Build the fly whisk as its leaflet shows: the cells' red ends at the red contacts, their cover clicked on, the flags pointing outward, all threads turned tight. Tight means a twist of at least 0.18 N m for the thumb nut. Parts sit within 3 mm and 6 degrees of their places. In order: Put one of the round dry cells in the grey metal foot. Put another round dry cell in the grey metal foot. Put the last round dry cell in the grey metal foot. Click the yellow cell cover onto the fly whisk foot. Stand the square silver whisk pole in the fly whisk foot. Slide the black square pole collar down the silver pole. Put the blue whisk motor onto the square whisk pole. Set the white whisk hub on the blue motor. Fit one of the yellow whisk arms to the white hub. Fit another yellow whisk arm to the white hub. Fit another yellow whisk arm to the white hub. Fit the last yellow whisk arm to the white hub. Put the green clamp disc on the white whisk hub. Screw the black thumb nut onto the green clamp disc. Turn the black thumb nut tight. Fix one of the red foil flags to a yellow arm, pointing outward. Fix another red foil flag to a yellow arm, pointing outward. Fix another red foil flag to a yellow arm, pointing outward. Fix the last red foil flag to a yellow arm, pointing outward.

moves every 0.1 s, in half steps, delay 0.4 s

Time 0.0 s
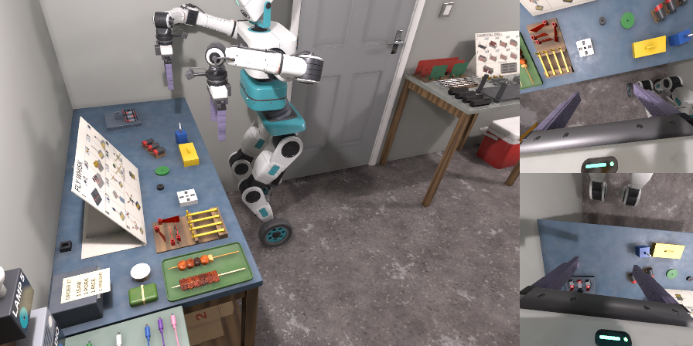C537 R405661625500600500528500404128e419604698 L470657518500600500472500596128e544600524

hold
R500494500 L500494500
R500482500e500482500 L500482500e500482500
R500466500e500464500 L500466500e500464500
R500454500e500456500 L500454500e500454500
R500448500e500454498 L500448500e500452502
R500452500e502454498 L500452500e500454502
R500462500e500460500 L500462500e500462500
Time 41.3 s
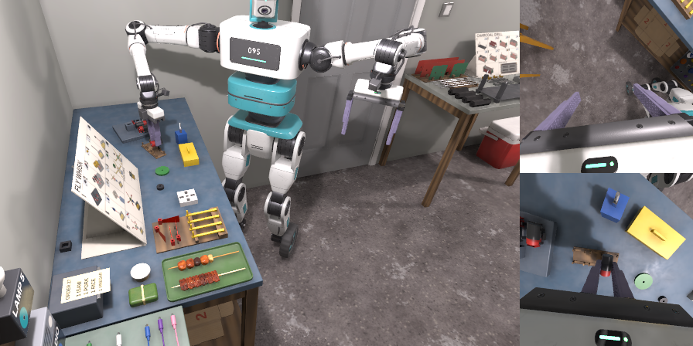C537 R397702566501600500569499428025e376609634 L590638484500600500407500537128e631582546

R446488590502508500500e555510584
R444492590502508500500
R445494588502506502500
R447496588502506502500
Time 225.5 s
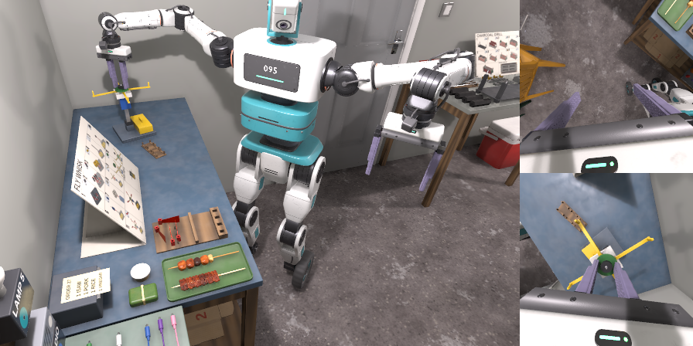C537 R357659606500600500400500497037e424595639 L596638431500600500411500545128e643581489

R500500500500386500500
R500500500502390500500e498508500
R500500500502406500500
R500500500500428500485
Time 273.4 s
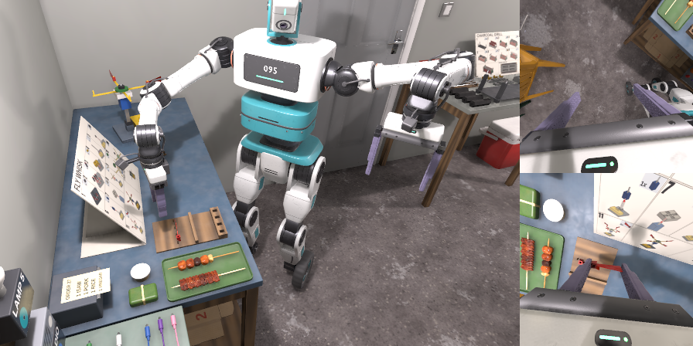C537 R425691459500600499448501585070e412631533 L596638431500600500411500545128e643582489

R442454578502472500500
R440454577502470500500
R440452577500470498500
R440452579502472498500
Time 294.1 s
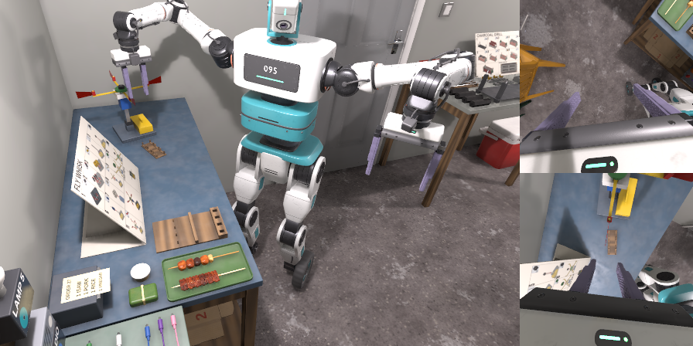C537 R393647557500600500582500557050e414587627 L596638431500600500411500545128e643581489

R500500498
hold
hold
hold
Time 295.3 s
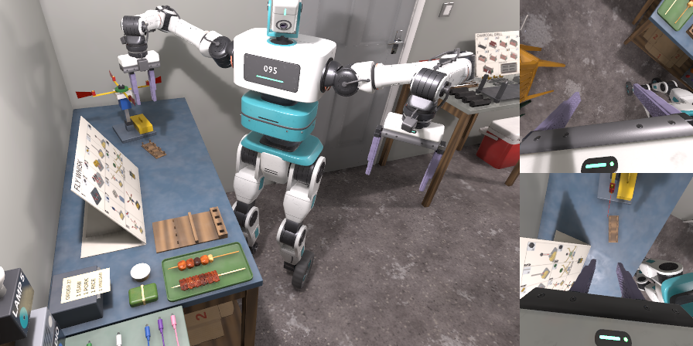C537 R400647548501600500582500557050e409591622 L596638431500600500411500545128e643581489

hold
hold
hold
hold
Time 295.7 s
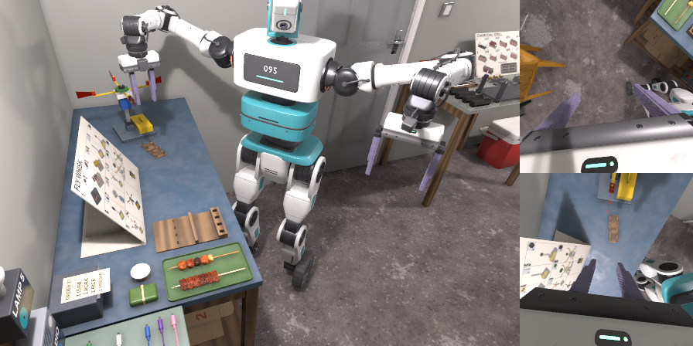C537 R400647548501600500582500557050e409591622 L596638431500600500411500545128e643581489

done
